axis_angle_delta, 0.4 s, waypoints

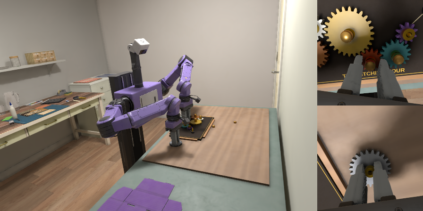R 469 -237 830, 0 0 -100, -1 -100 0, 16. L 419 -13 860, 0 0 -100, -16 -99 0, 27. Base. Camera 1012 -1064 1356, -58 76 -31, 81 57 -11

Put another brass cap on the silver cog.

right position: 0.3 1.1 4.2; gripper: 0.0
left position: 3.6 2.0 2.5; rotation: -0.29 -0.96 -0.02 2.0; gripper: 3.8
